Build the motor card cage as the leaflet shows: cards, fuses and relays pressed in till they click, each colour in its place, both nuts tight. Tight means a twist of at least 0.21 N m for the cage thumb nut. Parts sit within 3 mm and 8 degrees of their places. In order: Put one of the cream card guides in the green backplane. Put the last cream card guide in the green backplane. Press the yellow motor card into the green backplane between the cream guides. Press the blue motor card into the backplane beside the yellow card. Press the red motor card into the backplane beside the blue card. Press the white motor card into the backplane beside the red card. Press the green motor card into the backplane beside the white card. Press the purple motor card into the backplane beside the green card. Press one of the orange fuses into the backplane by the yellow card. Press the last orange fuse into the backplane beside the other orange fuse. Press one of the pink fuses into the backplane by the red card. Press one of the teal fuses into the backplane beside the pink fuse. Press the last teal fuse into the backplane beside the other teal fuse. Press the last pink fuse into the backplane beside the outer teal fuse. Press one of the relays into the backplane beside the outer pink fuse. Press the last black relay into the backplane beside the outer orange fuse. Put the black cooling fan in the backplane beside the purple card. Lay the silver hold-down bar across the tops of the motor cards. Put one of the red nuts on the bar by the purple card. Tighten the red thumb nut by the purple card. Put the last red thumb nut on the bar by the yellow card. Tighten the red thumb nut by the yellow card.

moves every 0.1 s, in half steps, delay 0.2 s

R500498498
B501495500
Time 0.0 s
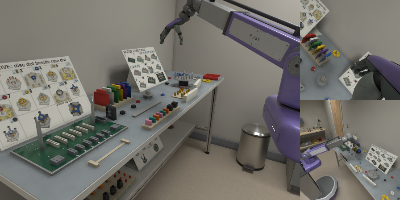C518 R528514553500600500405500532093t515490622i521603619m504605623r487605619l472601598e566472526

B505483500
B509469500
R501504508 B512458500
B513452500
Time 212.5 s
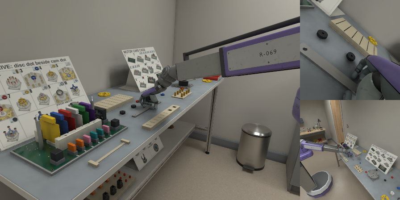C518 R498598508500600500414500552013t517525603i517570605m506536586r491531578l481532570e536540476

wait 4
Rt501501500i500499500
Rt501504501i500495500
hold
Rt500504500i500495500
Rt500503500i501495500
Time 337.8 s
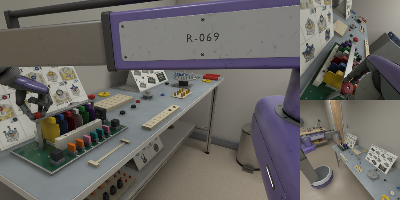C518 R411562403500600501570500571017t505530621i524560622m506563622r492529564l482531557e418509372

Rt520532485
hold
hold
R502498500500490502500t511517495i498491498m499493497r500500499
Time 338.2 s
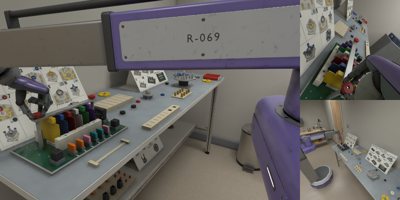C518 R411562403500600501565499576018t507529621i524561622m506563622r492529564l482531557e420510371

R502500500500478502500t499500500i500499500m500499500r500500501l501500500
R502498500500470500500t500499500i500500499m500501500r499500500l499500500
R502498500500460500500i500501500r500500499l499500500
R502498500500436500500t501500500m500501500r500500499l501500500
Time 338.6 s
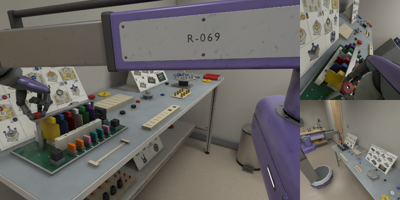C518 R411562403500600501553500585021t507527621i524562623m506564622r492529565l482531557e424509369

R502492500500418502500i500501500m500501500l501500500
R504472501502442502500t500496500i500504500m500505500r500500501l501500501
R506452499t504492500i499510500m500509500r500501507l500499505
R515448494t506492500i499513500m500511500r500501506l500501509
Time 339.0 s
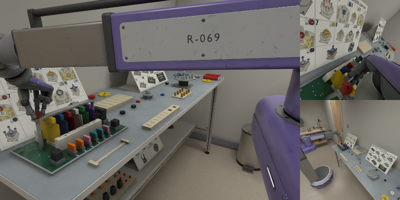C518 R411560403500600500509500600025t507526621i524565623m506566622r492529564l482531556e437507366

R530454486i500508500m500507500l500501506
R560462471498500500500t504499500i500503500r500501503l500501505
R584470460r500501503
R595474454r499501503
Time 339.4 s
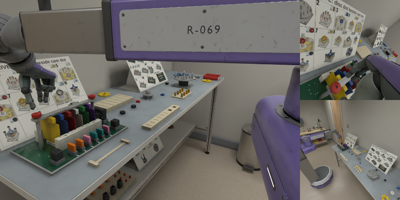C518 R416551400499600501508499600043t513518621i524576623m506576623r492530571l482531564e440501365

R595476454r499501503l500501502
R580480462r500501503l500501502
R554486475l500501502
R526494487r500500502l500501502
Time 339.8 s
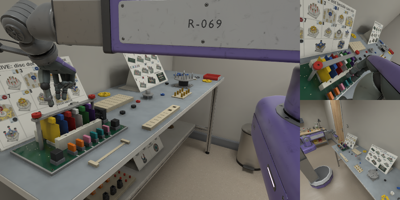C518 R435545390499600500508500600042t515519621i524576623m506576623r491531575l482532566e459496356

R510498497l500500503
hold
hold
hold
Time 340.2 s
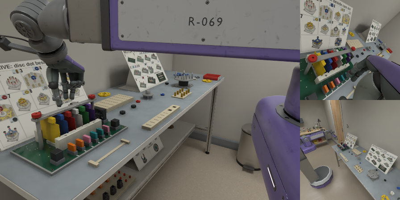C518 R440544388499600500508500600042t515519621i524576623m506576623r491531578l482532569e467494352

hold
hold
hold
hold
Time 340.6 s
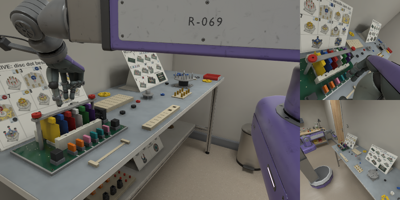C518 R440544388499600500508500600042t515519621i524576623m506576623r491531578l481532570e466494353

hold
hold
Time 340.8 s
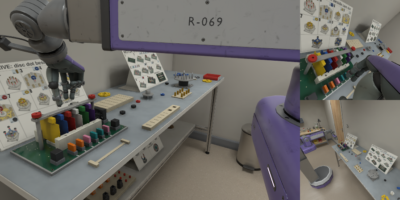C518 R440544388499600500508500600042t515519621i524576623m506576623r491531578l481532570e466494353

hold
hold
hold
hold
R502498502
done
